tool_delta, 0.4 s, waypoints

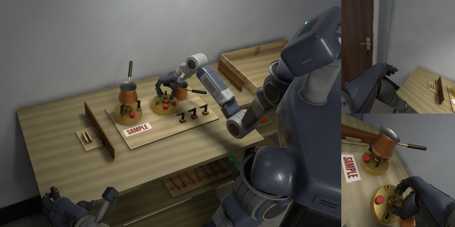R 58 971 1204, 0 100 1, -90 0 44, 35, tips 14 22 124, 24 71 125, 6 72 125, -10 41 63, -22 41 55. L -188 783 525, -4 62 78, 97 20 -11, 96, tips 15 12 123, 21 -106 124, 4 -106 125, -13 -107 122, -28 -104 102. Base. Camera 1052, 5 67 74, 100 -8 0

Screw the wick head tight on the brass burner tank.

R499501502500500463503t501499500i500501500m500501500r500501502l500500502 L500500501 B500500500
